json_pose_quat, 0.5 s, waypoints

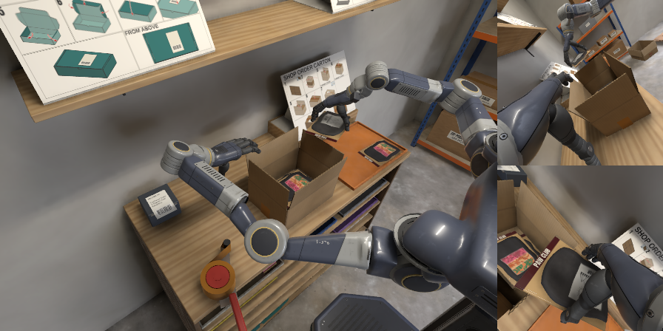R 572 -141 279, -7 4 -100, 95 31 -5, 96, tips 15 -20 119, 21 111 121, 4 111 123, -12 110 120, -28 104 102. L 587 270 283, 0 -37 -93, 0 93 -37, 96, tips 15 36 106, 21 -129 107, 4 -130 108, -12 -131 104, -31 -125 83. Base. Camera 74 647 932, 55 -45 -70, -63 -78 0
{"right": {"position": [0.572, -0.141, 0.279], "rotation": [0.037, -0.588, -0.808, 0.005], "gripper": 0.096, "thumb": [0.015, -0.020, 0.119], "index": [0.021, 0.111, 0.121], "middle": [0.004, 0.111, 0.123], "ring": [-0.012, 0.110, 0.120], "little": [-0.028, 0.104, 0.102]}, "left": {"position": [0.587, 0.270, 0.283], "rotation": [0.001, 0.000, -0.982, 0.190], "gripper": 0.096, "thumb": [0.015, 0.036, 0.106], "index": [0.021, -0.129, 0.107], "middle": [0.004, -0.130, 0.108], "ring": [-0.012, -0.131, 0.104], "little": [-0.031, -0.125, 0.083]}, "base": [0.000, 0.000, 0.000]}

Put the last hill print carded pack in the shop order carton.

{"right": {"position": [0.562, 0.018, 0.273], "rotation": [0.050, -0.689, -0.721, 0.052], "thumb": [0.013, -0.013, 0.121], "index": [0.021, 0.104, 0.123], "middle": [0.005, 0.106, 0.124], "ring": [-0.012, 0.104, 0.122], "little": [-0.028, 0.105, 0.102]}, "left": {"position": [0.587, 0.271, 0.283], "middle": [0.004, -0.131, 0.108], "ring": [-0.013, -0.132, 0.105]}}
